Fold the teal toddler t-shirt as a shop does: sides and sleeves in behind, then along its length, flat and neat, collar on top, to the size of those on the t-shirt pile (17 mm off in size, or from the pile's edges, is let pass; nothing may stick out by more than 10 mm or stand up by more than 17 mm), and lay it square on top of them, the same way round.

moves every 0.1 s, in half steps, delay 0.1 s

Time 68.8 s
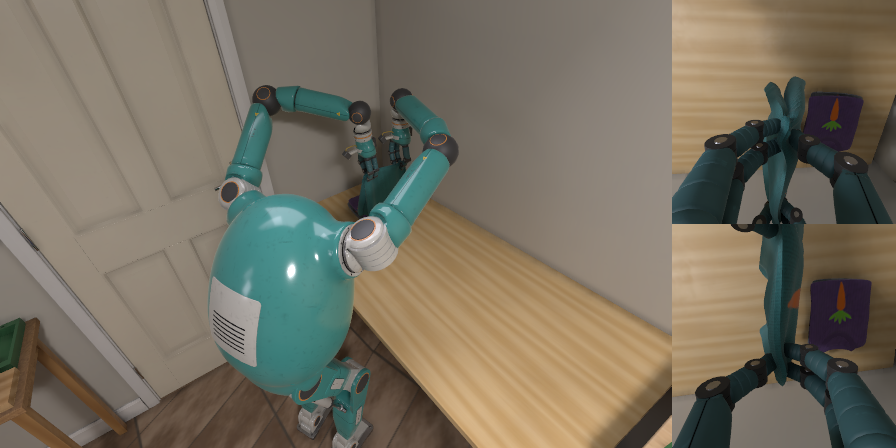C536 R540652541495600503459496591003t500486645i512506646m488506646e555609467 L510653527506599508459495591002t500511645i512490646m488494647e434582536

R508498519505520503500 L501498536505520503500
R508498519507520503500 L499498539506520501500
R510500518506520501500 L500498541506520501500
R510498518506520501500 L502498542507520503500
R510498518506520501500 L504498544507522503500
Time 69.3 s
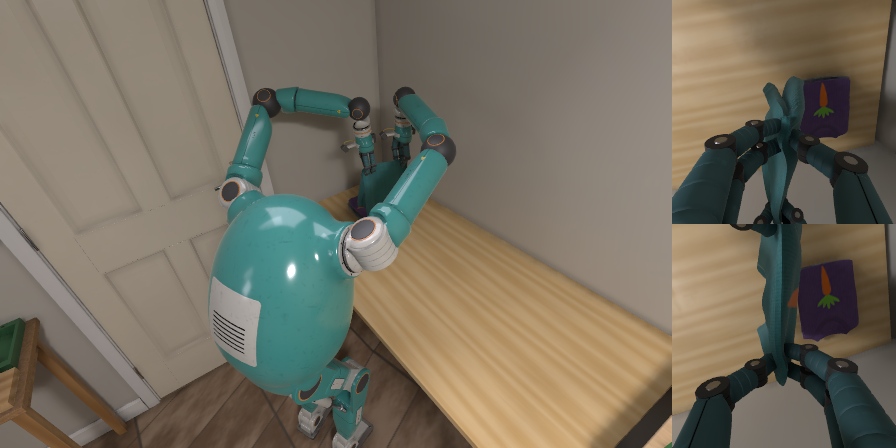C536 R542652545494600508475491596003t500486645i512506646m488506646e555609469 L510653537506599511475491596001t500511645i512490646m488494647e433584539

R510498518508522500500 L506498544508522500500
R508500521508524500500 L505500546508522500500
R510500520508524500500e496496501 L505500546508522500500
R510500520508524500500e498496498 L507500546508524500500
R508498519510524500500e500494500 L509500547510524500500
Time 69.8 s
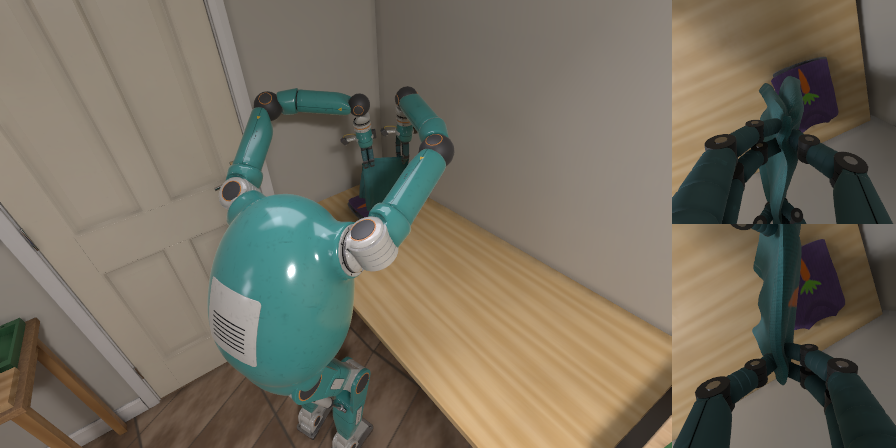C536 R544652551496599516496484599002t500486645i512506646m488506646e554609469 L512652550508598516495484599001t500511645i512491646m488494647e432588542

R508498519510524498500 L511498547510524500500
R510500518510524498500 L511500547510524498500
R510504518510524500500 L513504546510524498500
R508500519510524498500 L515498546510524498500
R510500518510524498500 L515500544510524498500
